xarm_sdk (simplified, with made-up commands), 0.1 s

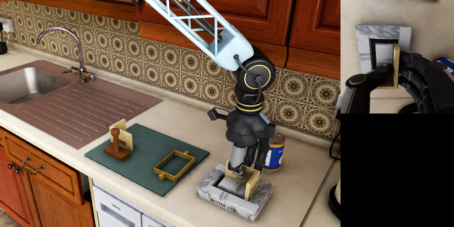R 867 -123 903, 8 3 -100, 89 45 8, 6, tips 0 -18 176, 30 11 178, 0 11 178, -30 12 178. Camera 379 -628 1428, 42 78 -48, 88 -47 0
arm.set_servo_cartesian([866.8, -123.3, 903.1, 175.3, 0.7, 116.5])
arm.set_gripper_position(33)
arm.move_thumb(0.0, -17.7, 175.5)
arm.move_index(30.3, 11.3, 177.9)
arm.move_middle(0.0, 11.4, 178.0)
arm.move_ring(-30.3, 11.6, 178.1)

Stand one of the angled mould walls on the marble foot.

arm.set_servo_cartesian([867.0, -123.3, 903.2, 175.3, 0.7, 116.5])
arm.set_gripper_position(48)
arm.move_thumb(0.0, -19.6, 175.7)
arm.move_index(30.3, 13.3, 178.0)
arm.move_middle(0.0, 13.3, 178.2)
arm.move_ring(-30.3, 13.4, 178.3)
